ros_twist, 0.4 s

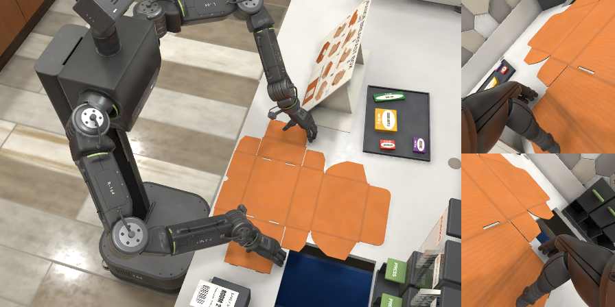R 567 -251 907, -10 -2 -99, 98 16 -10, 81, tips 13 -10 103, 18 89 104, 3 90 105, -11 90 102, -24 88 86. L 560 205 908, -10 1 -99, -99 12 10, 81, tips 13 10 103, 18 -89 104, 3 -90 105, -11 -90 102, -24 -88 86. Base. Camera 698 -845 2323, -20 53 -83, 95 30 -3

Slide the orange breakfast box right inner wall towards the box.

right_twist: {linear: {x: -0.047, y: 0.004, z: 0.001}, angular: {x: 0.01, y: 0.03, z: -0.02}}
right_gripper: {position: 0.081}
right_thumb: {thumb_x: 0.000, thumb_y: 0.000, thumb_z: 0.000}
right_index: {index_x: 0.000, index_y: 0.000, index_z: 0.000}
right_middle: {middle_x: 0.000, middle_y: 0.000, middle_z: 0.000}
right_ring: {ring_x: 0.000, ring_y: 0.000, ring_z: 0.000}
right_little: {little_x: 0.000, little_y: 0.000, little_z: 0.000}
left_twist: {linear: {x: -0.042, y: 0.004, z: 0.000}, angular: {x: 0.00, y: 0.01, z: -0.01}}
left_gripper: {position: 0.081}
left_thumb: {thumb_x: 0.000, thumb_y: 0.000, thumb_z: 0.000}
left_index: {index_x: 0.000, index_y: 0.000, index_z: 0.000}
left_middle: {middle_x: 0.000, middle_y: 0.000, middle_z: 0.000}
left_ring: {ring_x: 0.000, ring_y: 0.000, ring_z: 0.000}
left_little: {little_x: 0.000, little_y: 0.000, little_z: 0.000}
cmd_vel: {linear: {x: 0.000, y: 0.000}, angular: {z: 0.000}}
